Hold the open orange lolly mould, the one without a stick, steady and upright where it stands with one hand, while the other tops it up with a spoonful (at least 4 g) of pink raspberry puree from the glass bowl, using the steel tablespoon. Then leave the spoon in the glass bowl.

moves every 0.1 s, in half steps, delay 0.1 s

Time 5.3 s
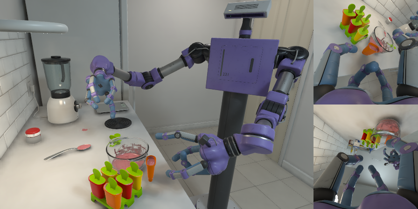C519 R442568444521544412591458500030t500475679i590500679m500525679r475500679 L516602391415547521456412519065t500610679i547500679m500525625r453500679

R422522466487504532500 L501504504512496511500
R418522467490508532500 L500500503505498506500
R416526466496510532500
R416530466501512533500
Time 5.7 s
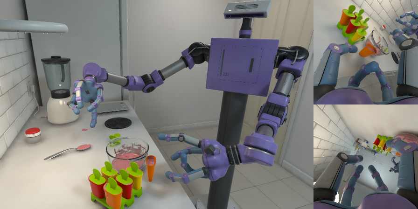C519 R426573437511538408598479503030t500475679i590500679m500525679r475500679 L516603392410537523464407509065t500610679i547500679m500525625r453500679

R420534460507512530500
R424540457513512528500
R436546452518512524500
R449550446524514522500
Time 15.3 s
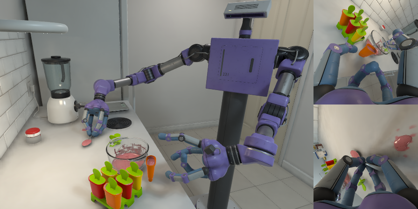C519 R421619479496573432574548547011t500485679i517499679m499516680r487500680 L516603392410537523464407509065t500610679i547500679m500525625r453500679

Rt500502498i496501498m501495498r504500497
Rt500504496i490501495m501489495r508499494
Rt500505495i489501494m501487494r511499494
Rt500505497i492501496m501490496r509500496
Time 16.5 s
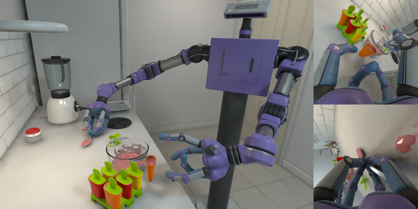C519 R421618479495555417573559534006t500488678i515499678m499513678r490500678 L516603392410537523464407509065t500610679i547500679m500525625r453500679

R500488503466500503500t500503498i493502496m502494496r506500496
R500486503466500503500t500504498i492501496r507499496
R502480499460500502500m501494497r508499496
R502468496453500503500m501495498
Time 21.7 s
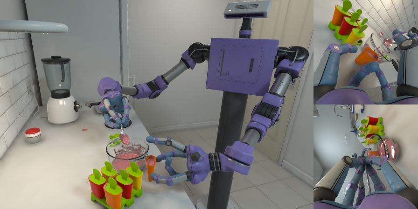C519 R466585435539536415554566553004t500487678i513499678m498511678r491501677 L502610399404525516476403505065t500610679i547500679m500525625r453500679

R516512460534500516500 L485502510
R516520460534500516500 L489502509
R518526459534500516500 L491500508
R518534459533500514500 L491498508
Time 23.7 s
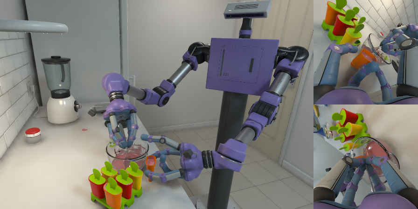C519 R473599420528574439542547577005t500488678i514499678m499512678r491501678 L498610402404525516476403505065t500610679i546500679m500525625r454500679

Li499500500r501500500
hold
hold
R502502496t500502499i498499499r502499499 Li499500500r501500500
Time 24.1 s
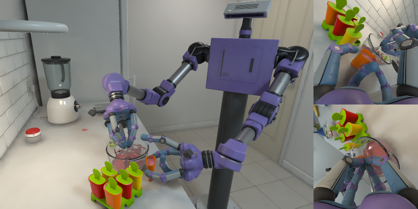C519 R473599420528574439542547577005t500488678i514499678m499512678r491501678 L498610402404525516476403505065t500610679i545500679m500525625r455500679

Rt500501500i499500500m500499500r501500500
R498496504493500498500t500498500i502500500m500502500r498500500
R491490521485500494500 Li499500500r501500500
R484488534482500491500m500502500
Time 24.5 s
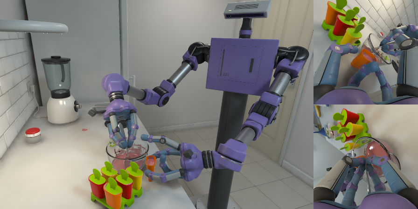C519 R472599420529572437543549576008t500486678i515499678m499513678r489501678 L498610402404525516476403505065t500610679i544500679m500525625r456500679

R481484540484500493500
R481484542484500493500 Li499500500r501500500
R482486544484500493500
R484492540
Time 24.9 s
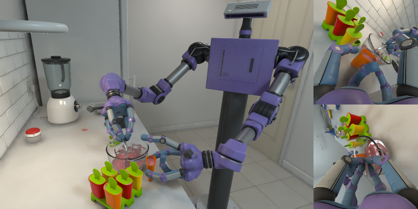C519 R469595428532563429546555570010t500485678i516499678m499515679r488501678 L498610402404525516476403505065t500610679i543500679m500525625r457500679

R487494532 Li499500500r501500500
R488496526
R488498526
R489498525499500498500 Li499500500r501500500
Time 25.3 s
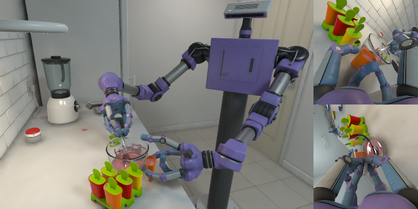C519 R466594435533560428546556568010t500485678i516499678m499515679r488501678 L498610402404525516476403505065t500610679i542500678m500525625r458500678

R491498521496500498500
R495500512
Li499500500r501500500
hold
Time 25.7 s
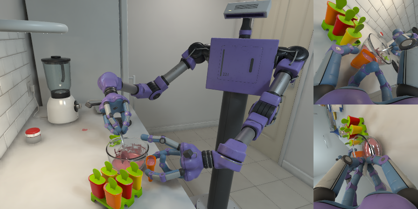C519 R464594438534559426547557567010t500485678i516499678m499515679r488501678 L498610402404525516476403505065t500610679i542500678m500525625r458500678

Ri500499499
Li499500500r501500500
hold
hold
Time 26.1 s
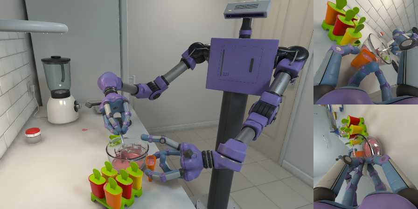C519 R464594438534559426547557567010t500485678i516499678m499515679r488501678 L498610402404525516476403505065t500610679i541500678m500525625r459500678

R500502500492500496500t500503501i497501501m501496500r503499501 Li499500500r501500500
R500504500486500493500
R498506504482500491500t500504500m501495500r504499500
R498506504484500493500t500502499i499501499m500497499r502500499 Li499500500r501500500
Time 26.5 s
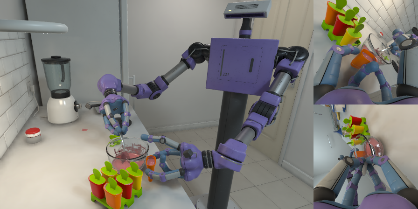C519 R464594438536553423549560564008t500486680i516499679m500514680r489500680 L498610402404525516476403505065t500610679i540500678m500525625r460500678

R498504501489500496500t500509495i488501493m500487492r512500492
Rt500516490i478500486m500477484r523500485
Rt500520486i472500481m500471479r529500479 Li499500500r501500500
Rt500517489i478499486m501478485r524499484
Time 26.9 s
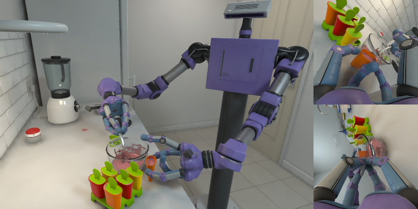C519 R464595438537547420550562560002t500489678i512500677m499510677r492501678 L498610402404525516476403505065t500610679i539500678m500525625r461500678

Rt500512492i484499490m502484490r518498488
R502496496504500502500i484498490 Li499500500r501500500
R507488489511500504500
R509482482516500507500t500513492
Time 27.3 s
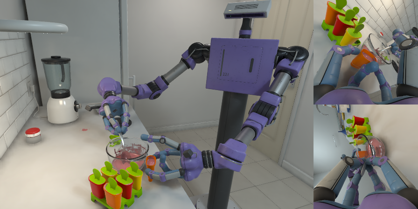C519 R464594438537549421550562561002t500489678i512500677m499510677r493501677 L498610402404525516476403505065t500610679i538500678m500525625r462500678

R510480478518500509500t500514491i482498489m502483489r519499487 Li499500500r501500500
R509482479516500507500
R506486485512500505500t500516490i479498487m502480487r522499485
R502494493508500504500t500515491i481497488m502482489r520499486 Li499500500r501500500
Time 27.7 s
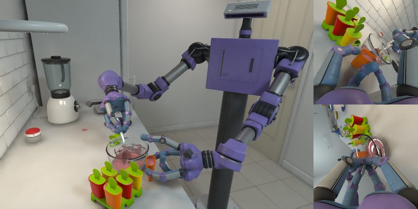C519 R466591434534560427547557568002t500489678i512500677m499510677r493501677 L498610402404525516476403505065t500610679i538500678m500525625r463500678

R500498497t500513492i484497490m502485491r518499488
hold
Rm503485491 Li499500500r501500500
hold
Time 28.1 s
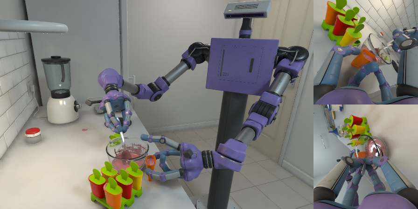C519 R466590433533562429546556569002t500489678i513500677m499510677r493501677 L498610402404525516476403505065t500610679i537500678m500525625r463500678

Lr501500500
Li499500500
Rt500512493i486497491m502487492r515499490 Lr501500500
R500500500503500500500t500505497i494499497m501495497r507499496
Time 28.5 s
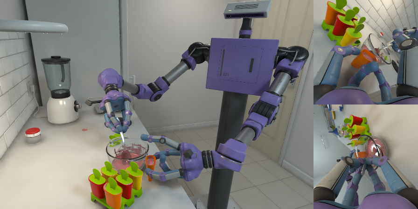C519 R466590433533562429546556569001t500489678i513500677m500510677r493502677 L498610402404525516476403505065t500610679i537500678m500525625r464500678

R502498499507500502500t500499500i501500500m500501500r499500500
R500494500510500505500t500497500i503500500m500503500r497500500
R498490504511500507500t500496500i504500500m500505500r496500500
R496486508512500505500m500504500 Li499500500r501500500
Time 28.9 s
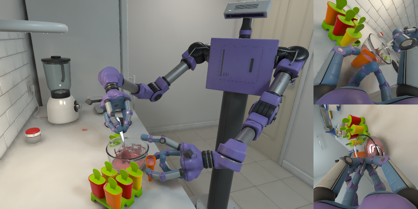C519 R466590434531566432545553572007t500486678i516500678m500512678r490501678 L498610402404525516476403505065t500610679i536500679m500525625r464500678

R498484510511500504500
R496484511508500504500
R495484510505500503500
R495486510
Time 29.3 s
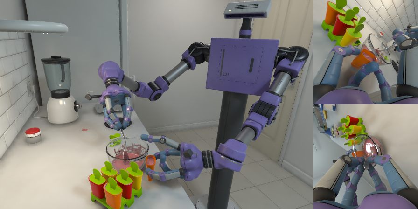C519 R465587436529571436543550575012t500484678i518500678m500515678r487501678 L498610402404525516476403505065t500610679i536500679m500525625r464500679

R496490508 Li499500500
R498494507i499500500m500501500r496500500 Lr501500500
Rt500499500m500502500r495499500
Ri500500501m500502501r495499501
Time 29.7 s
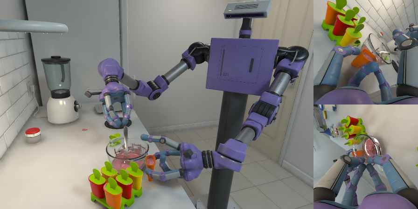C519 R465585437529572437543549576012t500484678i518500678m500516678r486501678 L498610402404525516476403505065t500610679i536500679m500525625r464500679

Rt500499500m500502501
hold
Rt500499500
hold
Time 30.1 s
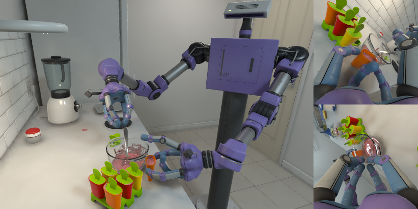C519 R465585437529572437543549576015t500483678i518500679m500517678r482501679 L498610402404525516476403505065t500610679i536500679m500525625r464500679

hold
hold
hold
hold
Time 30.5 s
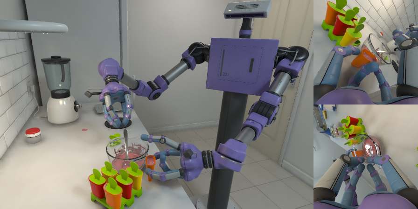C519 R465585437529572437543549576016t500482678i518500679m500517678r482501679 L498610402404525516476403505065t500610679i536500679m500525625r464500679

hold
R503502510493508498500t500496500i504500500m500505500r495499500
R505502522485514494500
R510504533479520494500r496500500
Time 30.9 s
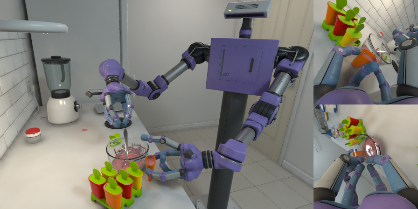C519 R465585438527570434546551573020t500480678i519500679m500519678r480500679 L498610402404525516476403504065t500610679i536500679m500525625r464500679

R513504534475522492500 Lr501499500
R516506534474522493500
R514506535474522493500
R513516534479518494500
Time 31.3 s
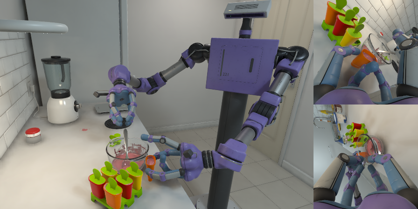C519 R467586445519557420558559555025t500478678i522500679m500522678r478500679 L498610402404525516476403505065t500610679i536500679m500525625r464500679

R506530535486510493500 Lr501500500
R499540524 Lr501501500
R498538510
R502530493 Lr502501499
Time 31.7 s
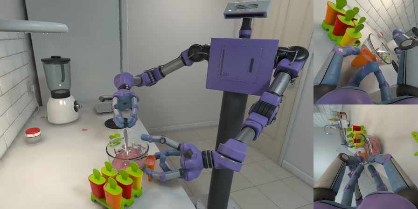C519 R468592450515550414564561547025t500478678i522500679m500522678r478500679 L498610402404525516476403505065t500610679i536500679m500525625r464500679

R503524482
R503520476
R503516479 Li499499500
R501510486
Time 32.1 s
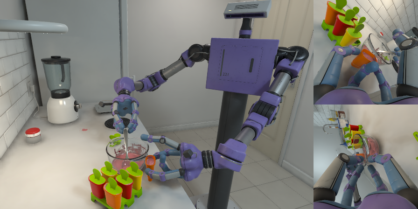C519 R469597447515549414564561547025t500478678i522500679m500522678r478500679 L498610402404525516476403505065t500610679i536500679m500525625r465500679

R500504494
Li498500500
hold
hold
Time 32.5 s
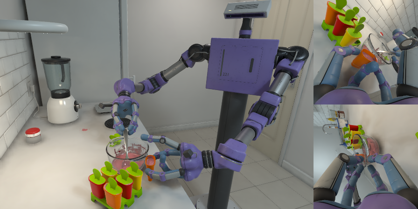C519 R469597446515549414564561547025t500478678i522500679m500522678r478500679 L498610402404525516476403505065t500610679i536500679m500525625r465501679

R502506493t500504500i495500500m500496500r505500500
R502510487
R501508486497502500500t500504500i495500500m500496500r505500500
R501504492t500504500i495500500m500496500r505500500
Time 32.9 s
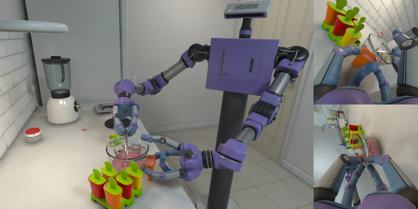C519 R469599444515549414564561546019t500481678i518500679m500519679r481500679 L498610402404525516476403505065t500610679i536500680m500525625r465501679

R500502497494500500500t500504500i495500500m500496500r505500500
R500500497492500499500t500504500i495500500m500495500r505500500
R500498497t500504500i495500500m500495500r506500500 L500500500
R500494494494500500500t500499500i499500500m500495500r506500499
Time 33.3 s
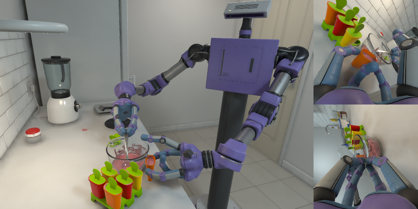C519 R469599443515545412565563543010t500486679i513500679m500515679r486500680 L498610402404525516476403505065t500610679i536500680m500525625r465501679

R501490492m500495500r501500499
R501490492t500504498i493500496m500494497r507500496
R502488490503500500500t500513494i481500489m500484489r518500489
R502488490t500519489i472500481m500475481r528501481
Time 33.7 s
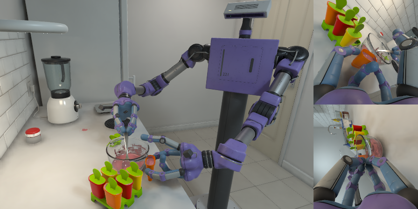C519 R469597442515544411565563542006t500486679i512500679m500512679r488499679 L498610402404525516476403505065t500610679i536500680m500525625r465501679

R502492493503500500500t500519488i470500479m500472480r530501479
Rm500473481
hold
Ri471500480r528501480
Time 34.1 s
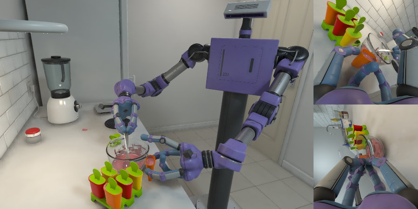C519 R470596441515546412565563544003t500488678i511500678m500511678r490500678 L498610402404525516476403505065t500610679i536500680m500525625r465501679

hold
R491492502500494500500
R478476505500482500500
R469458510507474502500
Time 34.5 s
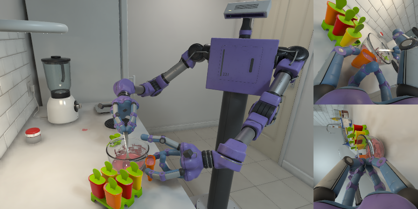C519 R468594441518546413563563546003t500488678i511500678m500511678r490500678 L498610402404525516476403505065t500610679i536500680m500525625r465501679

R470446514517474504500
R477448517525480508500
R486460514532490510500
R495482510530498511500
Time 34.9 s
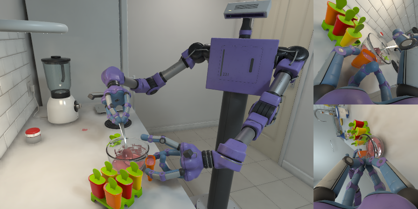C519 R463585444529557423552558563003t500488678i511500678m500511678r490500678 L498610402404525516476403505065t500610679i536500680m500525625r465501679

R500504500523500509500m500474482
R500514497514500504500
hold
R502514499493500498500
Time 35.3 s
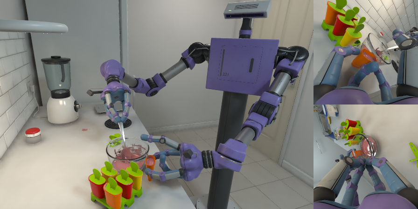C519 R463586445526568432549551570003t500488678i511500678m500511678r490500678 L498610402404525516476403505065t500610679i536500680m500525625r465501679

R505530496475500492500
R505546490462500485500
R507550481457502484500
R508548475457502484500
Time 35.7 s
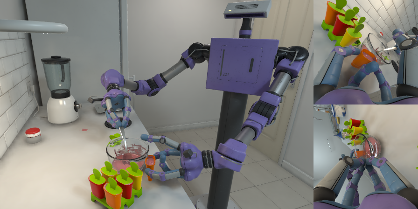C519 R464592443531553421552560561003t500488678i511500678m500511678r490500678 L498610402404525516476403505065t500610679i536500680m500525625r465501679

R502534493456500485500
R493520514456500485500
R489512525456502485500
R491512526455502483500
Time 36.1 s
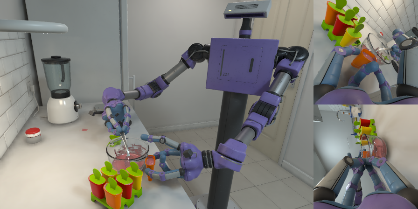C519 R464597442535524410560568541003t500488678i511500678m500511678r490500678 L498610402404525516476403505065t500610679i536500680m500525625r465501679

R492504525450500482500i471501480m500475483r528502480
R493478519438500479500
R495454512433502476500
R495456510456502485500
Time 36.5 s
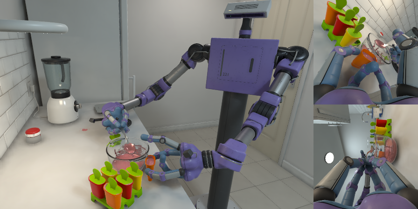C519 R462593447535484408570570514003t500489678i511501678m500511678r490500678 L498610402404525516476403505065t500610679i536500680m500525625r465501679

R500472506486500496500
R517490501503500500500m500476484
R536504496506500500500
R555510488508500504500
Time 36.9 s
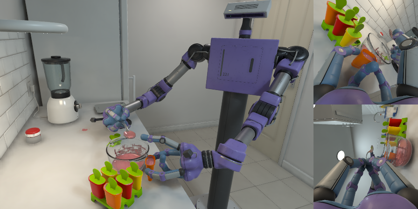C519 R464588448534473410573568507003t500489678i511501678m500511678r490500678 L498610402404525516476403505065t500610679i536500680m500525625r465501679

R565508481511500504500
R566500479515500506500
R556490479518498506500
R533484483518498506500
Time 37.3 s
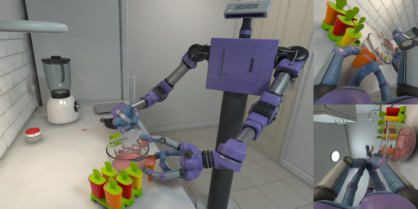C519 R477589444534482408571570513003t500489678i511501678m500511678r490500678 L498610402404525516476403505065t500610679i536500680m500525625r465501679

R515486490516500507500
R503490497511500504500
Rr529503480
hold
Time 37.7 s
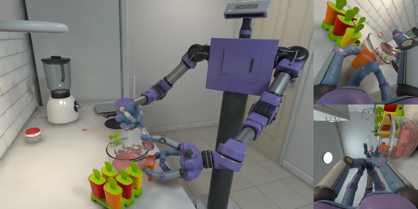C519 R480587442535492407568570520003t500489678i511501678m500511678r490500678 L498610402404525516476403505065t500610679i536500680m500525625r465501679

hold
hold
hold
hold
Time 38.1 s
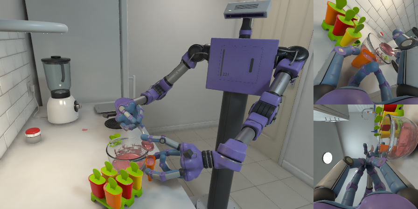C519 R480587442535492407568570520003t500489678i511501678m500511678r490500678 L498610402404525516476403505065t500610679i536500680m500525625r465501679

hold
hold
hold
hold
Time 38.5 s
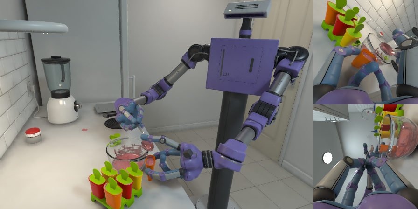C519 R480587442535492407568570520003t500489678i511501678m500511678r490500678 L498610402404525516476403505065t500610679i536500680m500525625r465501679

hold
hold
hold
Rt500518488i470501479m499477484r529503479
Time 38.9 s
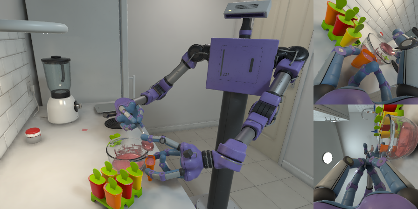C519 R480587442535492407568570520003t500489678i511501678m500511678r490500678 L498610402404525516476403505065t500610679i536500680m500525625r465501679

hold
hold
hold
hold
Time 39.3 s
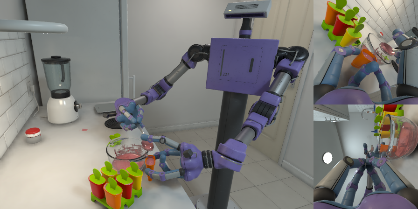C519 R480587442535492407568570520003t500489677i511501678m500512678r490501678 L498610402404525516476403505065t500610679i536500680m500525625r465501679

hold
hold
hold
hold
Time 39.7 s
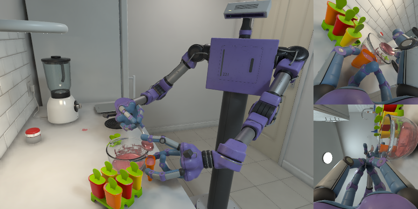C519 R480587442535492407568570520003t500489677i510502678m500512678r490501678 L498610402404525516476403505065t500610679i536500680m500525625r465501679

hold
R500490500516500507500
R499480498534498513500
R500468494541498515500
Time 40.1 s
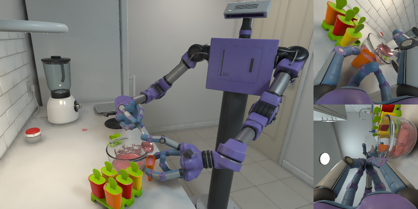C519 R480587442535500406566571525003t500489677i510502678m500512678r490501678 L498610402404525516476403505065t500610679i536500680m500525625r465501679

R504466489540500513500
R507460481538500515500
R508456475537500513500
R510454468537500513500
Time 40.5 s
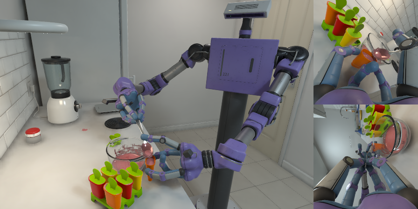C519 R481580439534530411558567545003t500489677i510502678m500512678r490501678 L498610402404525516476403505065t500610679i536500680m500525625r465501679

R510454465536502514500t500517489i470501479m500477485r529504479
R512456461534502513500
R512460458533500511500
R513462460532500513500
